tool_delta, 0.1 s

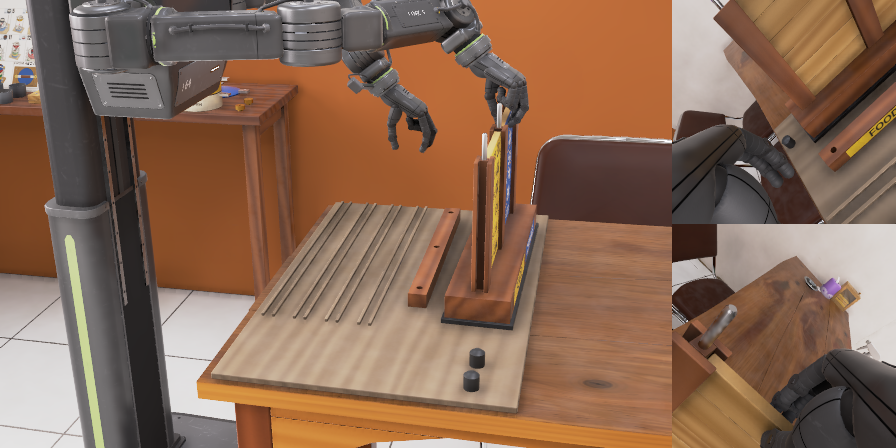R 273 456 1567, 1 100 -6, 96 -3 -29, 7, tips 13 28 105, 20 47 106, 6 47 106, -9 36 47, -18 35 43. L 123 560 1771, -1 100 0, -96 -1 29, 42, tips 12 -12 105, 20 -66 105, 6 -67 105, -8 -34 55, -18 -33 50. Base. Camera 1479, -1 38 93, 100 3 0

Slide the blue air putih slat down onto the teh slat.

R500500498500500500502t500500500i499502500m500501500r500499500l500500500 L500500500500500500501t500501500i500500500m500500500l500500500 B500500500
